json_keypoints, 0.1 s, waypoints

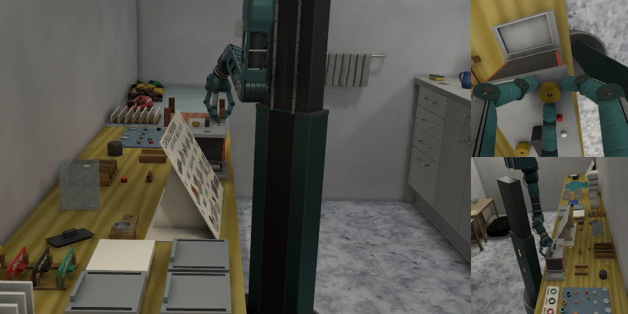R -83 -312 177, 0 0 -100, -2 100 0, 37, tips 0 -27 153, 23 13 152, -23 13 153. Base. Camera 1470 1143 620, -72 -63 -27, -66 75 3
{"arm": {"points": [-83.2, -312.0, 297.4, -82.7, -340.4, 177.4, -83.8, -283.6, 177.4], "thumb": [0.0, -26.8, 152.6], "index": [22.9, 13.2, 152.4], "middle": [-23.2, 13.4, 152.8]}, "base": [0.0, 0.0, 0.000]}

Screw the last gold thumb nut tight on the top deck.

{"arm": {"points": [-83.5, -312.0, 296.6, -67.7, -335.1, 176.6, -99.8, -288.9, 176.7], "thumb": [0.0, -26.8, 152.8], "index": [23.2, 13.3, 151.6], "middle": [-23.5, 13.5, 152.0]}, "base": [1.1, 0.0, 0.000]}
